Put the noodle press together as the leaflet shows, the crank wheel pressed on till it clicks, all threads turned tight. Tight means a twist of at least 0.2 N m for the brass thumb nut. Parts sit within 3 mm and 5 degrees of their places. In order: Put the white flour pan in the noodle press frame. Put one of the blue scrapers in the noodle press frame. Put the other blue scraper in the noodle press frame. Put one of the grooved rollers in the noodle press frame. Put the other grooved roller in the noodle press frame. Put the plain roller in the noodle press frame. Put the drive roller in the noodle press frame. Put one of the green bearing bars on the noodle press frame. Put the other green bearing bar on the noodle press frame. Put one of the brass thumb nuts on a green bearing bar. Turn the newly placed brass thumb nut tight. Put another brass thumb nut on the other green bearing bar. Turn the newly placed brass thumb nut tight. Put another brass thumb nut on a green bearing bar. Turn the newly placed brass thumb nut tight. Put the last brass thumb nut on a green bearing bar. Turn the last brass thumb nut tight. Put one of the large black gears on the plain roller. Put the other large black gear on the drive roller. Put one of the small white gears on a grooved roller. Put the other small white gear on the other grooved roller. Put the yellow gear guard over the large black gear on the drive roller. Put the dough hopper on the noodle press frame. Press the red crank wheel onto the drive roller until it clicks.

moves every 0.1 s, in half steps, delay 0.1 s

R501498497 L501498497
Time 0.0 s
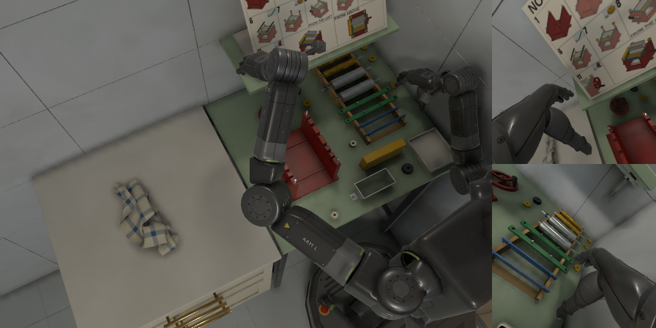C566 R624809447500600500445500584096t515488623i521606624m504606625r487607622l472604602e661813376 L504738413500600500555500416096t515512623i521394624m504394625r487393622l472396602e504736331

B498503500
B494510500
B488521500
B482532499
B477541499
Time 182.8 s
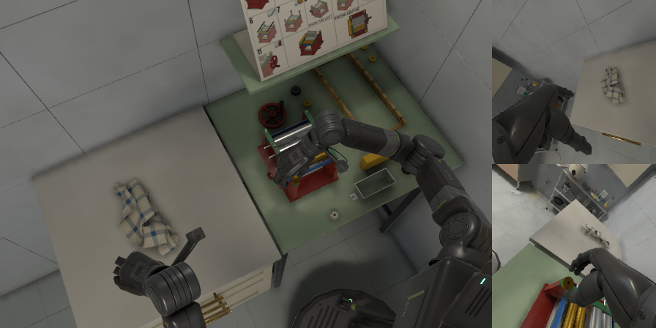C566 R524798369500600500411500455038t515518625i524571625m506571625r490540566l478539559e615781379 L442738291500600500589500455096t515512623i521394624m504394625r487393622l472396602e483737220

R499498472t503503500
R494498474t502504500
R486498478t501505500
R482498482t499505500
R478498488
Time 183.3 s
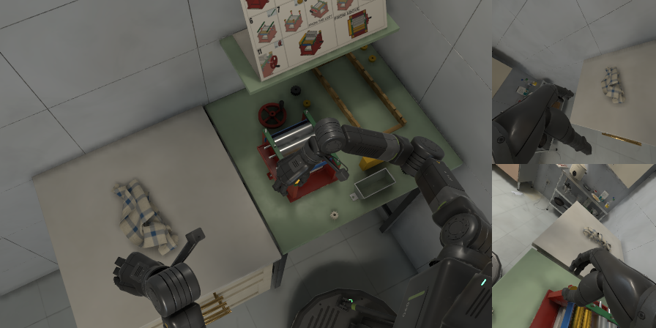C566 R522798363500600500411500455035t519521625i524571625m506571625r490540566l478539559e612782378 L442738291500600500589500455096t515512623i521394624m504394625r487393622l472396602e483737220

R475496497t497504499
R476496506t496503499
R479498513
R486498519t495500500
R494498522t497499500
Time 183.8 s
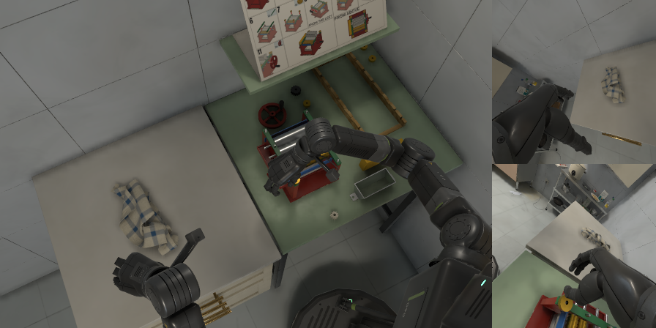C566 R517797365500600500411500455030t516526624i524571625m506571625r490540566l478539559e607782378 L442738290500600500589500455096t515512623i521394624m504394625r487393622l472396602e483737220

R504498524t497497500
R509498522t499497500
R517498519t500495501
R522498512
R527498508t501495501
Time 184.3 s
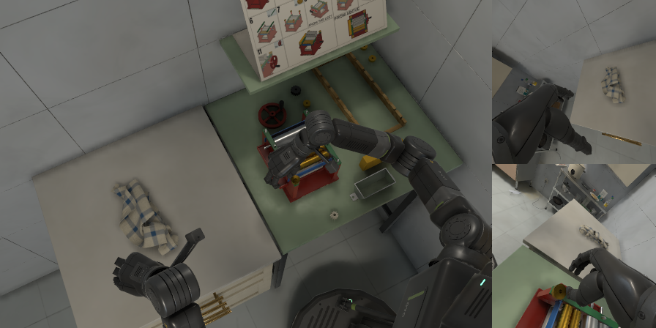C566 R519797371500600500411500455029t513527624i524571625m506571625r490540566l478539559e609781379 L442738291500600500589500455096t515512623i521394624m504394625r487393622l472396602e483737220

R533500506t502493501
R539500499t503491501
R540498487t504496501i500499500m500499500
R527498487t501506500i499498500m500498500
Rt500502500i500499500m500499500
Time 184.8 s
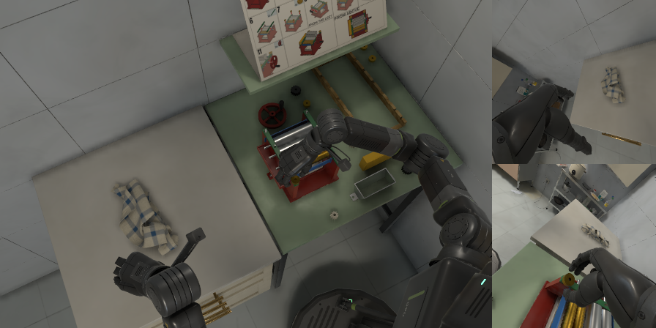C566 R526798371500600500411500455035t515520625i524571625m506570625r490540566l478539559e616780379 L442738291500600500589500455096t515512623i521394624m504394625r487393622l472396602e483737220

R500500496t500506499i500497500m500498500
Rt500501500i500499500m500499500
Rm500500501
Rt500499500i500501500m500501500
hold
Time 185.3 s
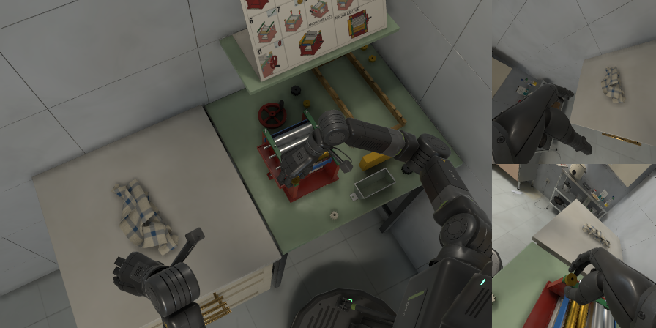C566 R527798370500600500411500455029t515525625i524569625m506569626r490540566l478539559e617780379 L442738291500600500589500455096t515512623i521394624m504394625r487393622l472396602e483737220

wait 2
R503498497
R502496495500502500500t500503500i500497500m500497500
Rt500505500i500495500m500495500
Ri500495500m500495500
Rt500504500i500495500m500495500
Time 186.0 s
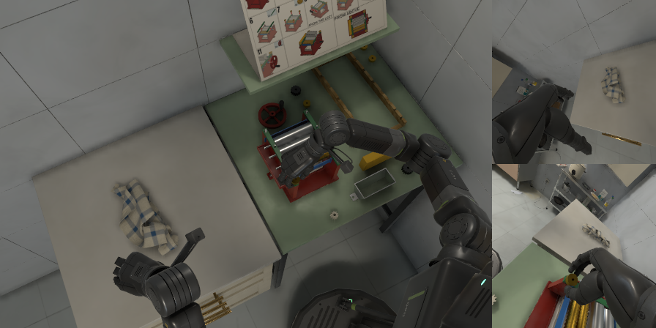C566 R527798370500600500410500456025t515527624i524567625m506567625r490540566l478539559e618780379 L442738291500600500589500455096t515512623i521394624m504394625r487393622l472396602e483737220

Rt500499500i500495500m500500499
Rt500507498i499497499m500496498
Rt502521493i498491497m499490496r500500498l501500498
R504498498t503526490i498489495m499487495r500500497
R502498499501504502500t503524491r500500497l501501497
R501498497501524502500t503524492i498488496m500487495r500500497
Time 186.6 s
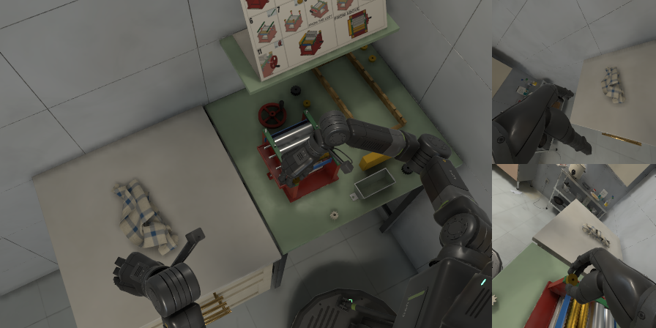C566 R527798370500600500410500456018t515531624i524563625m506565625r490540564l479539558e618780379 L442738291500600500589500455096t515512623i521394624m504394625r487393622l472396602e483737220

R501496497502548499500t503525491i498487496r500500497l501500498
R501496497502562499500t504528489i498486495m500485494r500500497l500500498
R499498498500564500500t507531486i497484494m499483492r500500497l500500498
R500498500500562500500t509533485m499481491l500500498
R500496500500560500500t511533485r500501497l500501498
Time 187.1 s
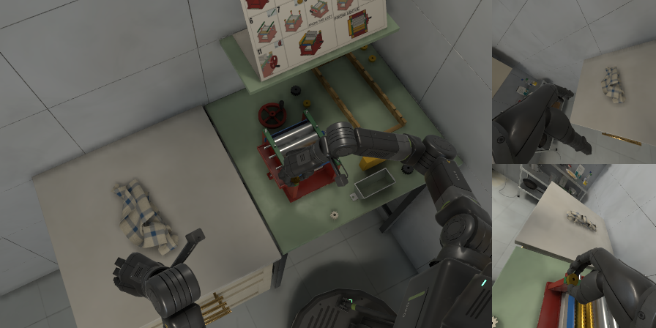C566 R527798369500600500400500491017t510532623i525561625m506565625r490540560l479540554e622781379 L442738290500600500589500455096t515512623i521394624m504394625r487393622l472396602e483737220

R500496500500556500500l500501498
R500498500500552500500e478522488
R501496502502548499500t514533485r500501499l500501499
R500496500502544499500
R502498499500540500500t517533485i496485494r499501499
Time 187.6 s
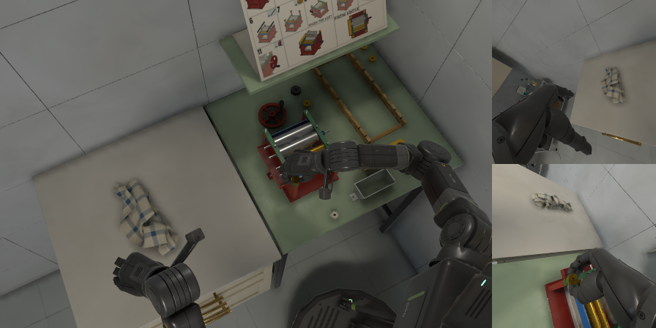C566 R527798369500600500408500539016t508532623i525561625m507565625r490542557l478541551e617786376 L442738290500600500589500455096t515512623i521394624m504394625r487393622l472396602e483737220

R502496499500532500500
R501498497500520500500
Ri497481493m498484493r500501499
hold
hold
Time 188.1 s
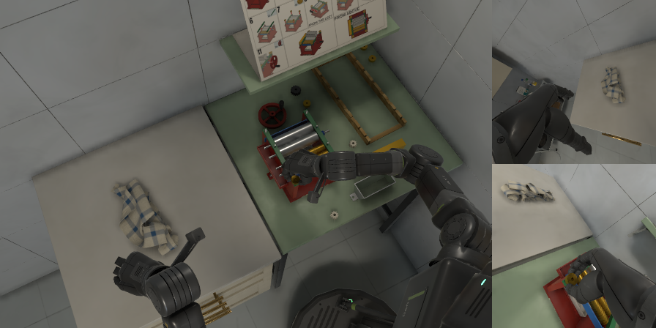C566 R527798370499600500417499556017t514531624i523563625m505563625r490542556l478542551e614787375 L442738291500600500589500455096t515512623i521394624m504394625r487393622l472396602e483737220

hold
Rt505518494i499490497m501492497
Rt500501500i501500500m501500500
Rt500499500i500501500m500501500
Rt500499500i499502500m499501500
Rt501499500i499502500m499502500
Rt501498500i500503500m500502500
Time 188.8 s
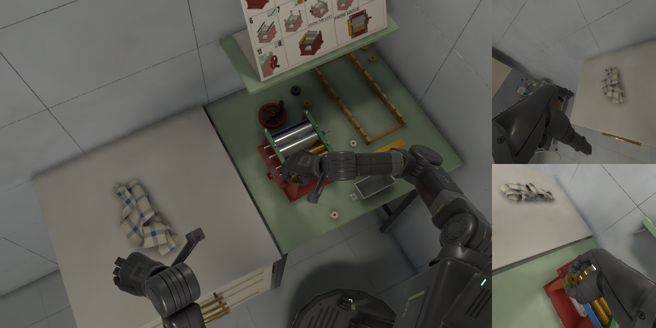C566 R527798370499600500417500556022t513528624i523566625m504565625r490543556l478542551e614787375 L442738291500600500589500455096t515512623i521394624m504394625r487393622l472396602e483737220

Rt501494500i500505500m501506500r500499504l501498502
Rt501495500i500503500m501504500r500499503l501497503
Rt501497500m501502500r500498507l500498505
Ri501500500m501500500r500499504l500499504
hold
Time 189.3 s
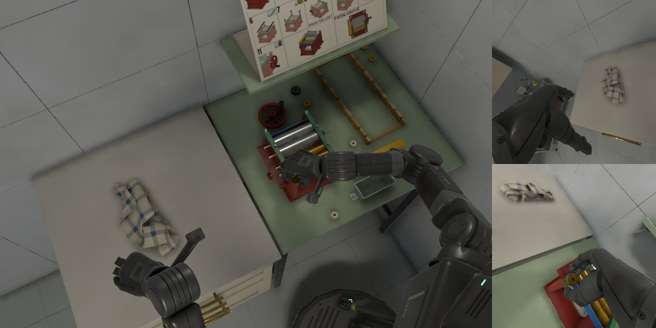C566 R527798370500600500417500556032t515523624i523570626m506570625r490541562l478539556e614787375 L442738291500600500589500455096t515512623i521394624m504394625r487393622l472396602e483737220

Rr500500502l501500502
Rt500501500r500500502
Rr500500502l501500502
Rr500500502
R501496497500496500500
R501496497500482500500l500500501
R501498497500466500500
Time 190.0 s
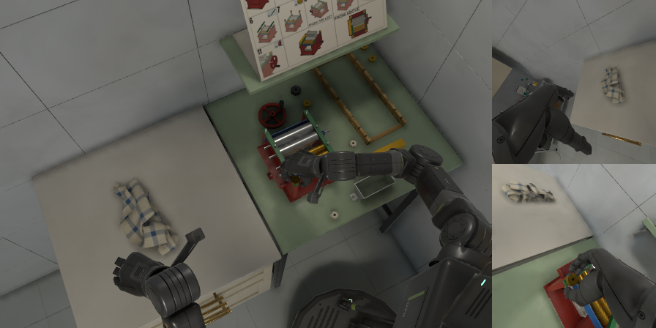C566 R527798369500600500416500554031t515524624i524570626m506570625r490541565l479539559e614787375 L442738291500600500589500455096t515512623i521394624m504394625r487393622l472396602e483737220

R502498499500454500500
R504498498500446500500
R502496499500446500500
R502496499500446500500
R501496497500446500500
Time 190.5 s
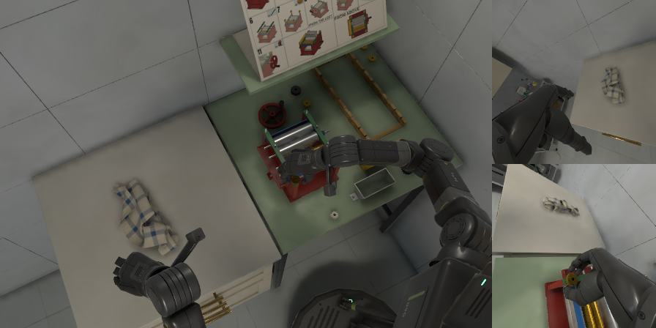C566 R527798370500600500401500516031t515524624i524570626m506570625r490541566l479539560e620783377 L442738291500600500589500455096t515512623i521394624m504394625r487393622l472396602e483737220

R501496497501446502500
R501498497501446502500
R502498499500446500500
R502498499500450500500
R501496497500458500500
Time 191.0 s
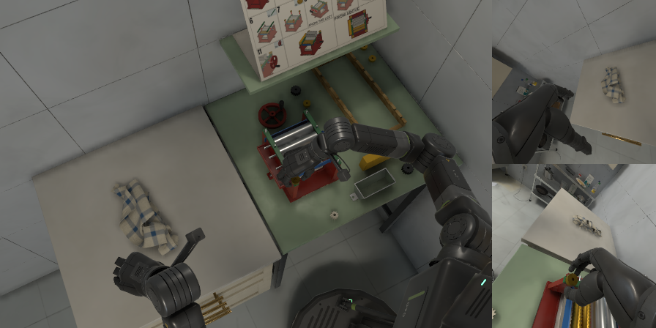C566 R527798370500600500405500470031t515524624i524570626m506570625r490541566l479539560e621780379 L442738291500600500589500455096t515512623i521394624m504394625r487393622l472396602e483737220

R502498495500474500500
R503498497500488500500
R501498497
hold
hold
hold
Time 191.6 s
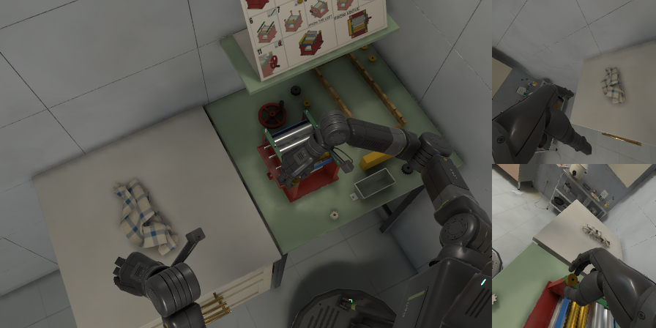C566 R527798370500600500411500455031t515524624i524570626m506570625r490541566l479539560e618779380 L442738291500600500589500455096t515512623i521394624m504394625r487393622l472396602e483737220

hold
R501498497i500499500
R501500497500502500500t500502500i500497500m500497500
Rt500504500i500494500m500495500
Rt500504500i500494500m500495500
Rt500504500i500494500m500495500
Rt500504500i500494500m500500499
Rt500501500i500499499m500501499
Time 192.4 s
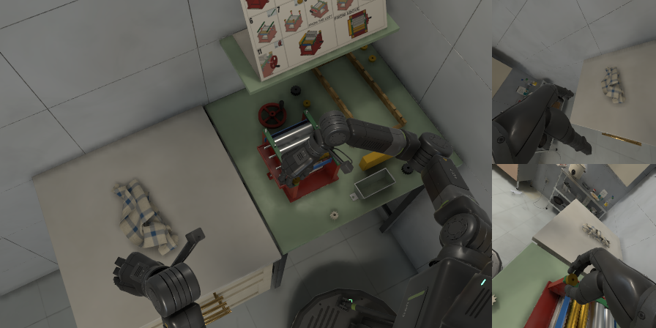C566 R527798370500600500410500456021t515528624i524563626m506565626r490541566l479539560e618779380 L442738291500600500589500455096t515512623i521394624m504394625r487393622l472396602e483737220

Rt501512496i498493497m500493497r500500499l500501499
Rt502522492i497488495m500486495r500500497l501500497
R501496497500504500500t502520493i498488496m500487496l501500497
R501496497500524500500t502522492i498487496m499487495r500500497l501500497
R501496497502548499500m499487495r500500497l501500497
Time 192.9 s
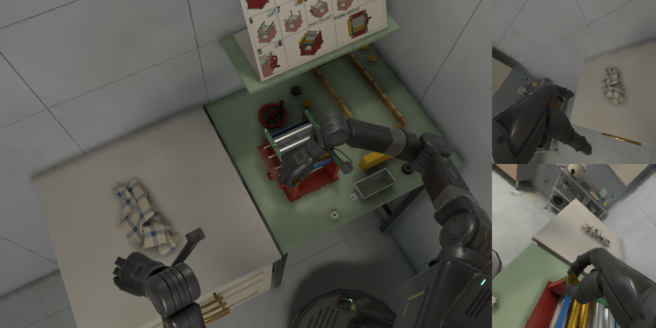C566 R527798370500600499408500461018t515530624i524561625m507565625r490541563l479539556e619779380 L442738291500600500589500455096t515512623i521394624m504394625r487393622l472396602e483737220

R501496497502562499500t503525491m499486495
R501496497501564502500t506528489i497486495m499484494r500500497l500500498e511510491
R500496500501562502500t509531486i497485494m499482492l500500498
R500496500500558500500t511533485i497485494m499481491r500501497l500501498
R500496500500556500500
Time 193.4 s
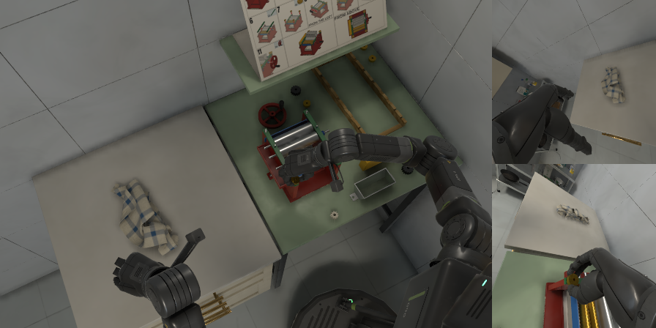C566 R527798369500600500400500506016t510531623i525560625m506565625r490540559l479539553e622781378 L442738290500600500589500455096t515512623i521394624m504394625r487393622l472396602e483737220

R500496500500554500500t512532486i496485494l500501499
R500496500502548499500t514532486r499501499l500501499
R501496502502544499500
R501496502502540499500
R501496502499534498500t516532485r500501499l500501499
